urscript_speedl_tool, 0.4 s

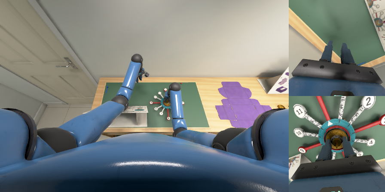R 214 792 373, 0 100 0, 98 0 -20, 34. L -50 680 524, 0 100 0, -75 0 -66, 28. Base. Head 0 62. Camera 871, 0 88 47, 100 0 0

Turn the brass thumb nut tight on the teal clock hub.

speedl(in_tool([0.002, 0.000, -0.002, 0.00, 0.00, -0.01]), a=5) # right
rq_move(254) # right
speedl(in_tool([0.000, 0.000, 0.000, 0.00, 0.00, 0.00]), a=5) # left
rq_move(180) # left
set_base([0.000, 0.000, 0.000])
set_head([0.00, 0.00])
